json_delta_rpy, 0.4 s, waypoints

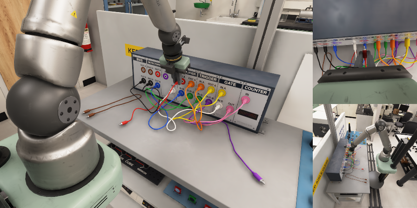R 564 18 969, 37 1 -93, 1 -100 0, 11. Base. Camera -78 -336 1306, 69 50 -53, 59 -81 1

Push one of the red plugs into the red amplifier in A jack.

{"arm": {"position": {"x": 4.9, "y": -0.6, "z": -9.9}, "rotation": {"roll": 0.0, "pitch": -0.1, "yaw": -0.4}, "grip": 0.00}, "base": {"forward": 0.0, "left": 0.1, "turn_left": 0.0}}
